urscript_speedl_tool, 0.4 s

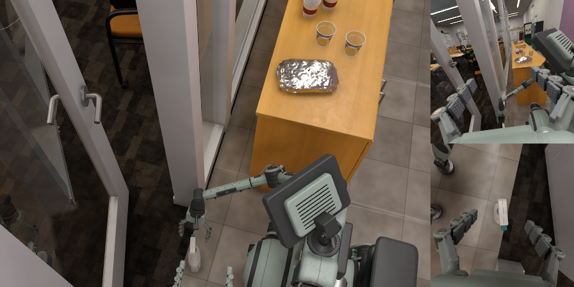R -98 2073 675, -11 90 -43, -97 0 25, 105. L -25 1281 339, 14 7 99, 99 -4 -14, 116. Camera 2387, 0 87 49, 100 0 0

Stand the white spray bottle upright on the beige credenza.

speedl(in_tool([0.002, 0.002, 0.114, 0.00, -0.01, -0.01]), a=5) # right
rq_move(24) # right
speedl(in_tool([0.000, 0.000, 0.000, 0.00, 0.00, 0.00]), a=5) # left
rq_move(0) # left
